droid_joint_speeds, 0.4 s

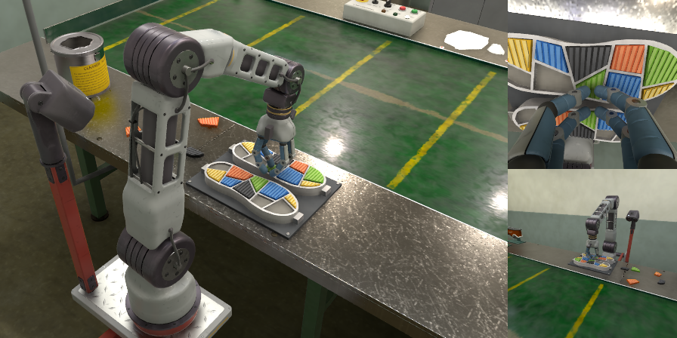R joints 4 5 117 -2 66 79, 700 -34 56, -13 -2 -99, 13 -99 0, 5, tips 18 -10 146, 18 11 146, -18 11 147, -18 -11 147. Torso joints 205. Camera -170 -614 879, 63 46 -62, 60 -80 2

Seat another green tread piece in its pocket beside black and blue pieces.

[0.00, 0.04, 0.02, 0.00, -0.04, -0.01, 0.95, -0.001, -0.002, -0.001, 0.000, 0.000, 0.000, 0.000, 0.000, 0.000, 0.000, 0.000, 0.000, -0.001]
